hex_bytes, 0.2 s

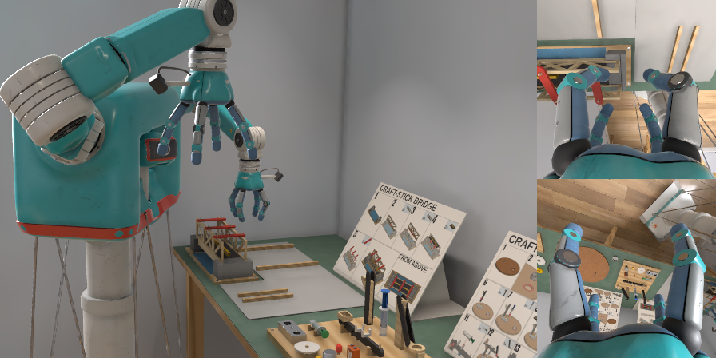R -94 153 1067, 0 100 0, 13 0 99, 126, tips 0 -73 123, 72 0 123, 0 72 123, -72 0 123. L -46 444 1851, 0 100 0, 90 0 -44, 60, tips 0 37 123, 37 0 123, 0 -37 123, -37 0 123. Base. Camera 633, 0 18 98, 100 -2 0

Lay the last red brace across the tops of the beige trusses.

8008008008008008000008008008008008008008008008008008008007AB9207A3800800800862800800800800800800800800800800800800800800800
